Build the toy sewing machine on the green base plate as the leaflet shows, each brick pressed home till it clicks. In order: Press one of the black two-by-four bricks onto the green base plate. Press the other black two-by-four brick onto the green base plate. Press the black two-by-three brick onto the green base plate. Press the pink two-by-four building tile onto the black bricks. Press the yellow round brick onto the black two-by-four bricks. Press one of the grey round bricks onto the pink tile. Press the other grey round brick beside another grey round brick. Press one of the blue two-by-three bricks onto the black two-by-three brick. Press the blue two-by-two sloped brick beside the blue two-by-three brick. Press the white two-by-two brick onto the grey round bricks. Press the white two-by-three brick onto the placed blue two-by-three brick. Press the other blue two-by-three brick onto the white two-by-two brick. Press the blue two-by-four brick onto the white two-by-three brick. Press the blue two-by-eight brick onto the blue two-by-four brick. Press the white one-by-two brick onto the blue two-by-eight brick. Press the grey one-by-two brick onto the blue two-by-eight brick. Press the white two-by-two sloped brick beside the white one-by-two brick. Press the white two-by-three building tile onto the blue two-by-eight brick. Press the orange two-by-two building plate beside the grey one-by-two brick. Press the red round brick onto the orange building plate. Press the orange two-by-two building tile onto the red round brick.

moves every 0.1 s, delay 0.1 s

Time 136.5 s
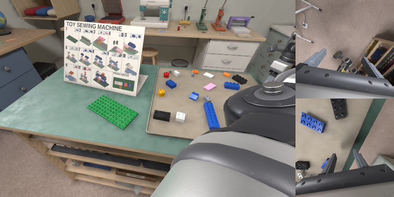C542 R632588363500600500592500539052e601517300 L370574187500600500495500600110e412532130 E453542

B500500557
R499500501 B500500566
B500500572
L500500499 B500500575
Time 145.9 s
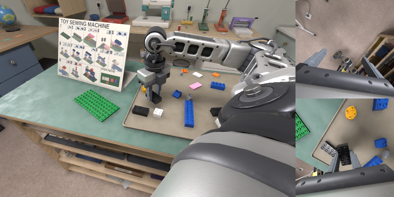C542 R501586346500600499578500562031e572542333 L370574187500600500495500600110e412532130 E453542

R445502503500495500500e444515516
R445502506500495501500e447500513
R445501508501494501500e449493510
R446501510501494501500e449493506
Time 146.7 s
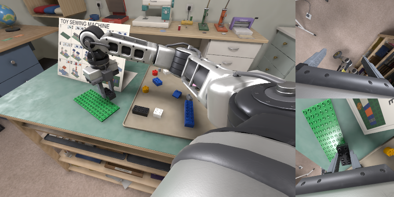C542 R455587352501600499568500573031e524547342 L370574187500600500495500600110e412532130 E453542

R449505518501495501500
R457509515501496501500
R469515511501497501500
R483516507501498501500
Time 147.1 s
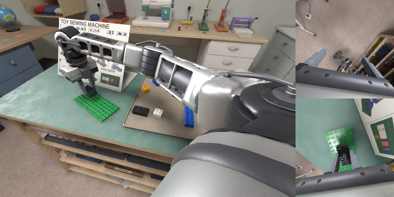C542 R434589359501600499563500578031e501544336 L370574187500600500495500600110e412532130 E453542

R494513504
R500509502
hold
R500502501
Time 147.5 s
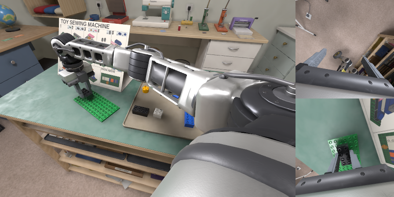C542 R430595361500600500562500579031e496544333 L370574187500600500495500600110e412532130 E453542

hold
hold
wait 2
R501502500
R501504501
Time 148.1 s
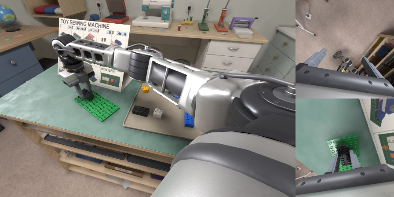C542 R430595361500600500562500579031e496544333 L370574187500600500495500600110e412532130 E453542

R501506501
R500506500
R500506500
R500506500
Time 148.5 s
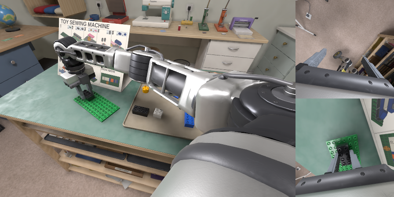C542 R430597361500600500562500579031e496545333 L370574187500600500495500600110e412532130 E453542

R500508500
R500512500
R500515500
R500517500
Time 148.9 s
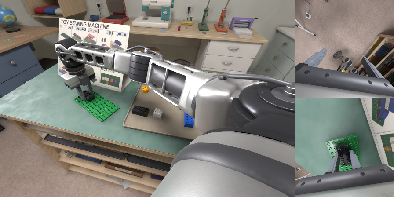C542 R430598362500600500562500579031e496546333 L370574187500600500495500600110e412532131 E453542

R500516500
hold
hold
R500508500
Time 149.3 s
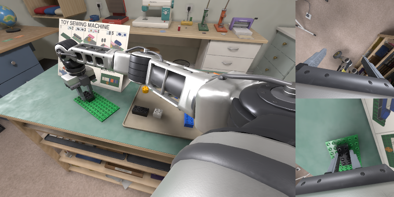C542 R430599362500600500562500579031e495546333 L369574187500600500495500600110e412532131 E453542

R500502500500500500515
R500500500500500500512
hold
hold
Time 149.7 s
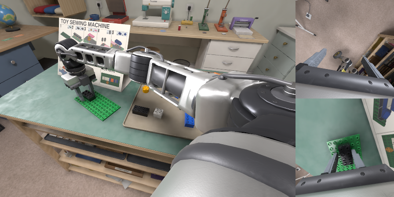C542 R430599361500600500562500579043e497546333 L370574187500600500495500600110e412532130 E453542

R500498500
R501488500
R504476499
R516470494500499500500
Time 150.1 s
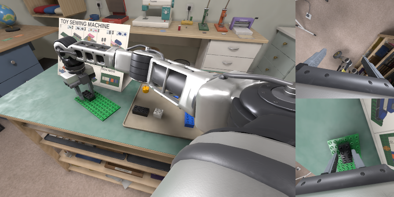C542 R431595361500600500562500579043e497545333 L370574187500600500495500600110e412532130 E453542

R529472488499497500500
R541482485499495500500
R547492483499493499500
R550498482500492499500
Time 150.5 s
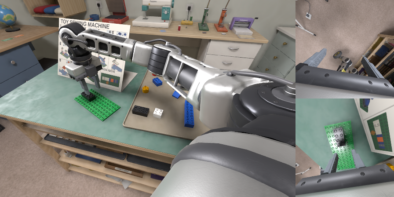C542 R444585356499600500557500582043e510544339 L370574187500600500495500600110e412532130 E453542

R550500482500492500510
R550501482499491500500
R550501482499491499500
R550502481499492499500
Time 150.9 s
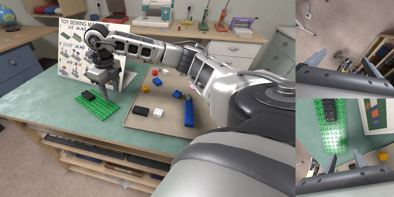C542 R465585349499600501547500588053e533546343 L370574187500600500495500600110e412532130 E453542

R549503481499492499500
R548505482499491499500
R544508484499492500500
R531513488499494500500
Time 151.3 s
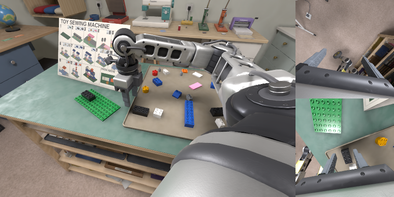C542 R485587341500600501536499593053e554544341 L370574187500600500495500600110e412532130 E453542

R518516493499496499500
R507513497499497499500
R502506499
R500502500500500500500
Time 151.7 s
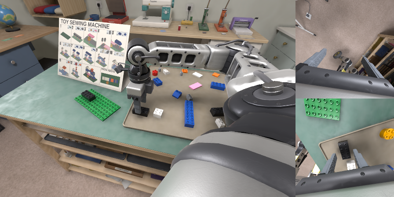C542 R492592338500600500530500595053e564543337 L370574187500600500495500600110e412532130 E453542

hold
hold
hold
R499505501
R499511502
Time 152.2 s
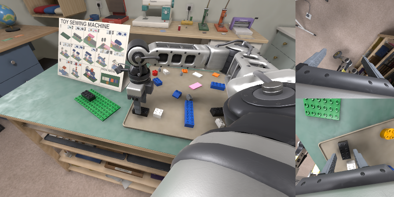C542 R492592338500600500531500595053e564543337 L370574187500600500495500600110e412532130 E453542

R499515501
R500514500
R500509500
R500504501
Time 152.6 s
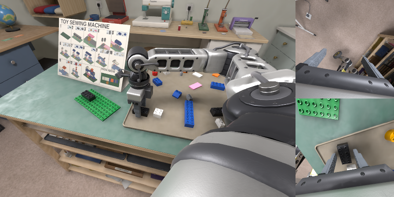C542 R492598338500600500531500595053e564544337 L370574187500600500495500600110e412532130 E453542

hold
hold
R500500500500501500460
R500500500500501500460
R500500500500500500460
